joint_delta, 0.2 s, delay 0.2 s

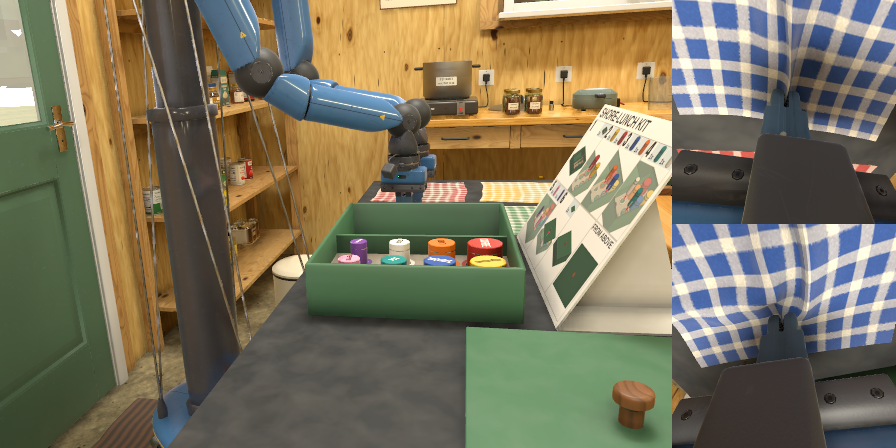R joints -37 15 60 0 -76 -60, 421 41 15, 0 0 -100, 99 12 0, 3. L joints -1 -3 83 0 -80 -82, 401 211 15, 0 0 -100, -99 -12 0, 2. Torso joints 831. Base. Camera 775 -1130 357, -39 88 -27, 92 39 -5

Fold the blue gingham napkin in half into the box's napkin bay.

R499476615500410501499 L500485597500418498501 B500500500
